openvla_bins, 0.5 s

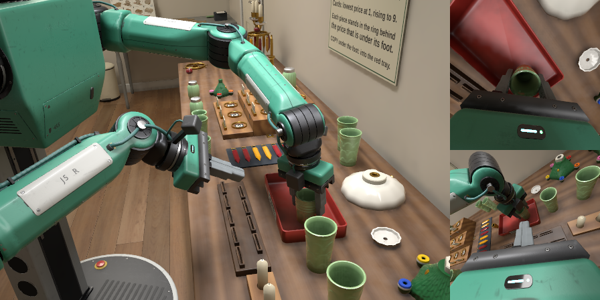R 22 46 711, 85 31 43, 7 74 -67, 0. L 186 122 843, 19 82 54, 69 28 -67, 53. Base. Camera 1313, -6 -89 -46

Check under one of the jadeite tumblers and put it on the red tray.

128 128 128 128 128 128 0 128 133 131 128 128 128 96 128 128 128
